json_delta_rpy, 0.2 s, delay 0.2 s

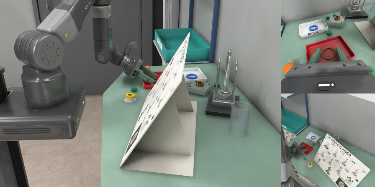R 445 245 20, 84 -19 -50, -22 -98 0, 53. Base. Camera 373 -956 531, 1 90 -44, 100 -2 -2

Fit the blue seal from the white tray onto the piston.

{"arm": {"position": {"x": -0.4, "y": -0.1, "z": 11.4}}}
